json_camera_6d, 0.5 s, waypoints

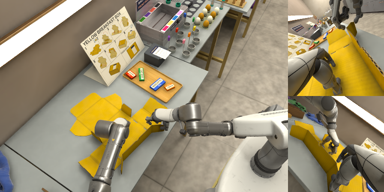R 58 151 1277, -23 55 80, -92 -39 0, 27, tips 15 21 122, 17 81 124, 7 47 80, -11 43 72. L -106 201 1326, -1 62 79, -46 70 -55, 25, tips 15 -22 121, 17 -78 122, 6 -47 79, -11 -44 70. Base. Camera 1969, 0 -62 -78
{"right": {"position": [0.058, 0.151, 1.277], "rotation": [-0.316, 0.740, -0.594, -0.919, -0.393, 0.000], "gripper": 0.027, "thumb": [0.015, 0.021, 0.122], "index": [0.017, 0.081, 0.124], "middle": [0.007, 0.047, 0.080], "ring": [-0.011, 0.043, 0.072]}, "left": {"position": [-0.106, 0.201, 1.326], "rotation": [0.887, 0.365, -0.282, -0.461, 0.696, -0.550], "gripper": 0.025, "thumb": [0.015, -0.022, 0.121], "index": [0.017, -0.078, 0.122], "middle": [0.006, -0.047, 0.079], "ring": [-0.011, -0.044, 0.070]}, "base": [0.000, 0.000, 0.000]}

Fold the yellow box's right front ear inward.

{"right": {"position": [0.051, 0.150, 1.325], "rotation": [-0.223, 0.761, -0.609, -0.946, -0.320, -0.053], "gripper": 0.027, "thumb": [0.015, 0.020, 0.122], "index": [0.016, 0.080, 0.124], "middle": [0.007, 0.047, 0.080], "ring": [-0.011, 0.043, 0.072]}, "left": {"position": [-0.105, 0.203, 1.327], "rotation": [0.887, 0.364, -0.283, -0.461, 0.695, -0.552], "gripper": 0.027, "thumb": [0.014, -0.021, 0.122], "index": [0.017, -0.080, 0.123], "middle": [0.006, -0.047, 0.079], "ring": [-0.010, -0.044, 0.071]}, "base": [0.000, 0.000, 0.000]}
